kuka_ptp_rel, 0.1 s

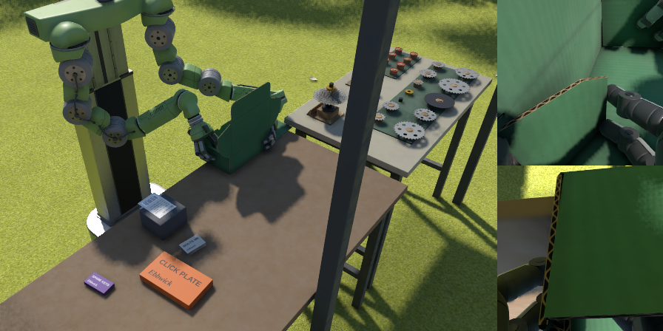R joints -51 -10 41 88 10 -115 -6, 461 88 822, 59 -2 -81, 5 100 1, 9, tips 18 -16 143, 18 9 143, -18 10 144, -18 -12 144. L joints 40 10 47 24 117 -135 27, 531 288 813, 31 -89 -33, -95 -28 -13, 39, tips 18 28 147, 18 -27 147, -18 -28 146, -18 27 146. Torso joints 617. Base. Camera 1527 -986 2002, -49 60 -63, 77 64 1

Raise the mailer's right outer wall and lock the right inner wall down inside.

R: GRIP(10.9)
R: SET_thumb({thumb_x 1.0, thumb_y -2.0, thumb_z 0.8})
R: SET_index({index_x 0.0, index_y 2.2, index_z 0.5})
R: SET_middle({middle_x 0.0, middle_y 1.2, middle_z 1.2})
R: SET_ring({ring_x 0.0, ring_y -1.0, ring_z 1.0})
L: GRIP(23.8)
